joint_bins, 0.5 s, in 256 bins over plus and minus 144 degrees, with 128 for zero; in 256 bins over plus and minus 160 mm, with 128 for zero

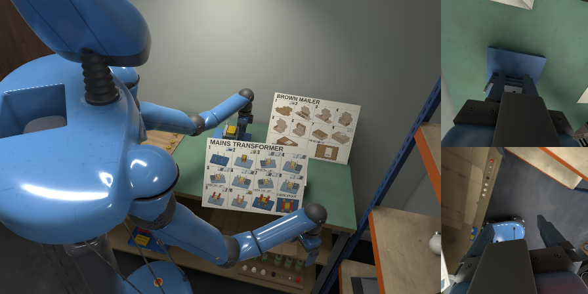R joints 3 27 81 0 -108 -3, 590 -241 891, 0 0 -100, 0 -100 0, 94. L joints 20 48 52 0 -100 -56, 657 428 938, 0 0 -100, -59 -81 0, 38. Torso joints 693. Base. Camera 34 -693 1936, 31 69 -65, 92 -38 4

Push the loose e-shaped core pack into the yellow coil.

128 128 128 128 128 128 255 128 128 128 128 128 128 102 128 128 128 128
